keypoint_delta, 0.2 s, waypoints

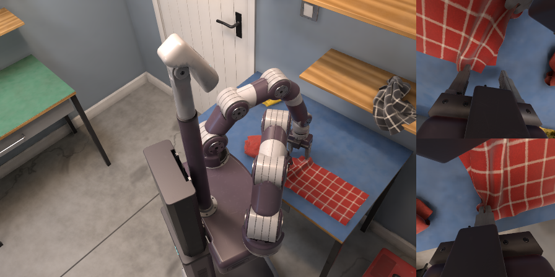R 207 1278 867, 16 99 -2, 69 -13 -71, 2. L 295 1273 963, 5 100 -4, -84 6 55, 67. Base. Camera 2066, -7 76 65, 100 9 0

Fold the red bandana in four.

R500501500503500496497501503 L509488491496501502503500497 B500500500
